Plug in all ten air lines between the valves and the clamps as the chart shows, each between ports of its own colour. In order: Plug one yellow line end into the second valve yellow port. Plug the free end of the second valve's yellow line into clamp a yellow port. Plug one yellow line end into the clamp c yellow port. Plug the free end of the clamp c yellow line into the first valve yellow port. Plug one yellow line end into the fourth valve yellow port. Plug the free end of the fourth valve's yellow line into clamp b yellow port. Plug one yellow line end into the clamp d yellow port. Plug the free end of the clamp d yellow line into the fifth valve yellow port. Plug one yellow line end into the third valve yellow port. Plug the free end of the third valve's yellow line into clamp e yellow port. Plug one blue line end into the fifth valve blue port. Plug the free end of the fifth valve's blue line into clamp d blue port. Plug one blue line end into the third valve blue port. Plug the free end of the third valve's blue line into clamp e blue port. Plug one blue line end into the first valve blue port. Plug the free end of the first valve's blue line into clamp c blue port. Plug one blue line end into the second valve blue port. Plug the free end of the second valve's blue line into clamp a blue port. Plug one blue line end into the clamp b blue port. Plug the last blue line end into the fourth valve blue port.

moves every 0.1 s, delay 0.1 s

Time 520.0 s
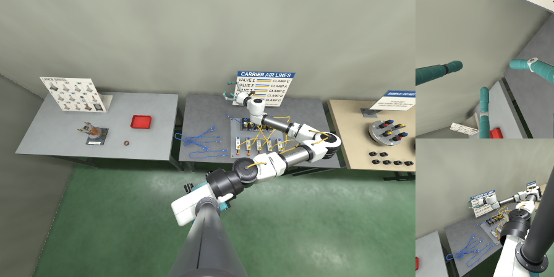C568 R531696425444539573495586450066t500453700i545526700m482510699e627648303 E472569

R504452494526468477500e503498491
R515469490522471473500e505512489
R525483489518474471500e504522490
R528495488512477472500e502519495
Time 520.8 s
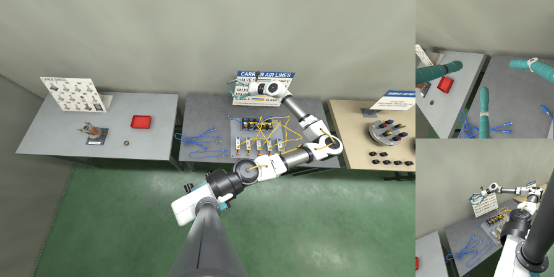C568 R535694416433560543562578488066t500453700i545526700m482510699e626652306 E472569

R485557481472498477500e479500549
R494552483474502476500
R501545486477505476500
R507538490480507476500
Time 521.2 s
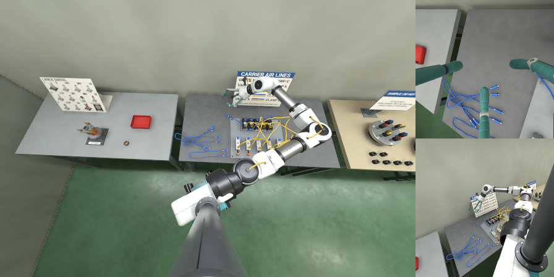C568 R534715408453586519579551467066t500453700i545526700m482510699e619652321 E472569

R510531493484509477500
R511524495487510479500
R512519496490510480500
R511514497493509483500
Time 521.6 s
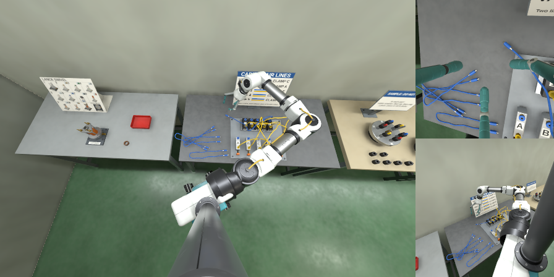C568 R539725406475596508584526453066t500453700i545526700m482510699e614653329 E472569

R509511499495508485500
R508507499496507487500e487505514
R506505499497506490500
R504503499498504493500
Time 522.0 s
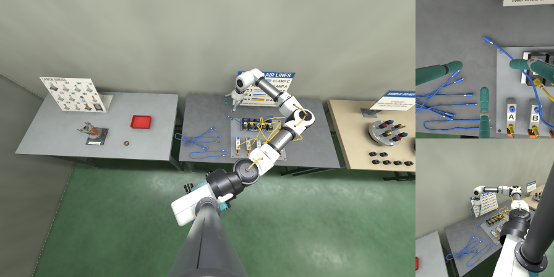C568 R543729406492600503582508444066t500453700i545526700m482510699e609653336 E472569

hold
R500499498500501498500
hold
hold
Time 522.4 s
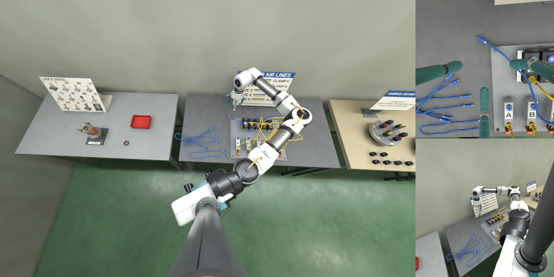C568 R545729406497600502581504441066t500453700i545526700m482510699e607654338 E472569

hold
hold
hold
R500498497
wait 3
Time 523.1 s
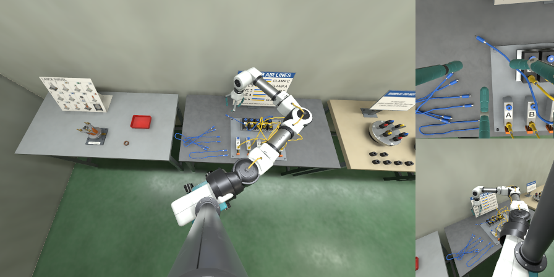C568 R545729405497600502581503441066t500453700i545526700m482510699e607654338 E472569

R499509503
R499521508
R500536513
R500544518
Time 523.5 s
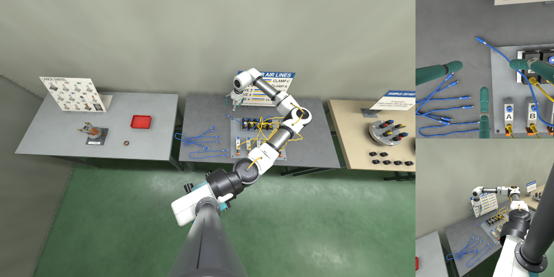C568 R545734407497600502581503441066t500453700i545526700m482510699e605655340 E472569

R500550518
R500552518
R500552514
R500550510
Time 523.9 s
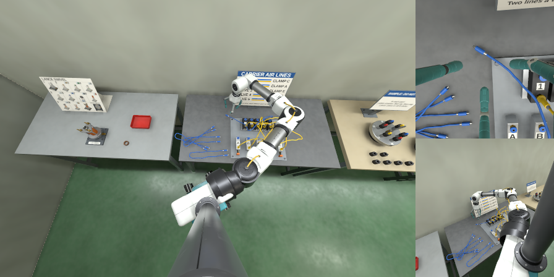C568 R545751414497600501581503441066t500453700i545526700m482510699e600660344 E472569

R501547505
R500544502
R500540500
R499534499
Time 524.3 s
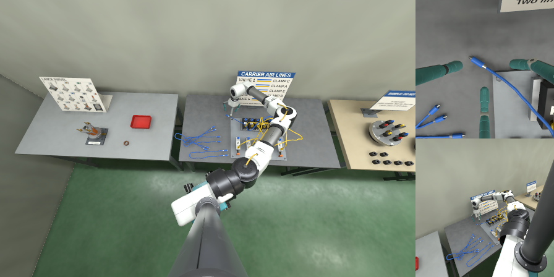C568 R545768416497600501581503441066t500453700i545526700m482510699e596665347 E472569

R500522498
hold
hold
hold
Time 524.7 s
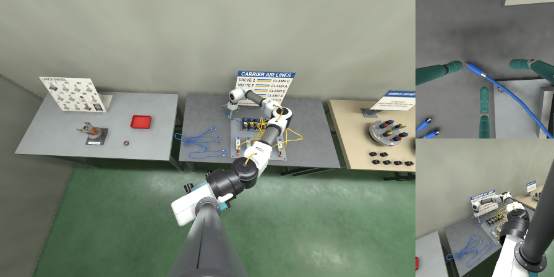C568 R545776416497600502581503441066t500453700i545526700m482510699e595668347 E472569

Ri490494500
Ri491494500
Ri491495500
Ri492496501
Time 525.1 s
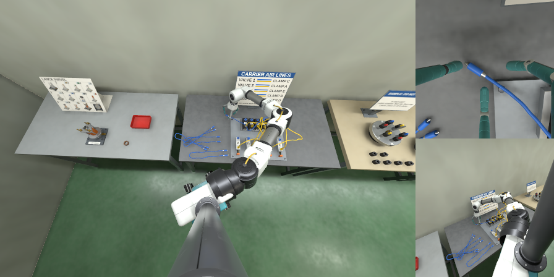C568 R545776416497600502581503441060t500453700i536521700m482510699e595668347 E472569

Ri492496501
Ri492495500
Ri492495500
Ri492495499
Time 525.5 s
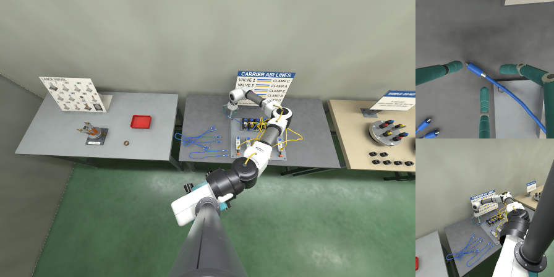C568 R545776416497600502581503441052t500453700i527516700m482510699e595668347 E472569

Ri492495499
hold
hold
hold
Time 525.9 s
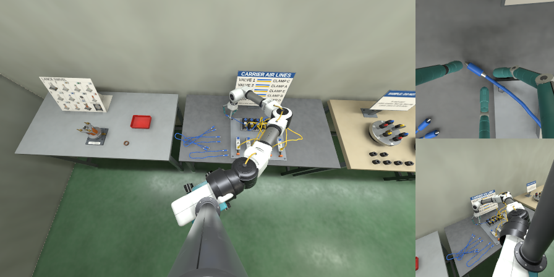C568 R545776416497600502581503441045t500453700i518510699m482510699e595668347 E472569

R501501498
R502503497
R502506497
R501507498
R500505498
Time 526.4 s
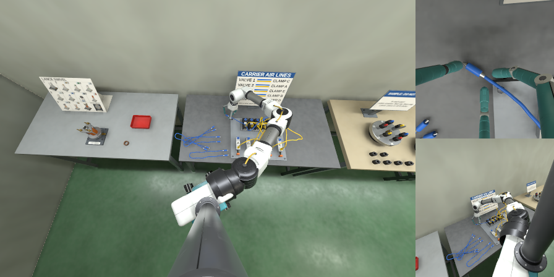C568 R546778416497600502581504441045t500453700i518510699m482510699e595668347 E472569

hold
hold
hold
Ri495497501m505498502
Ri494496500m507497500
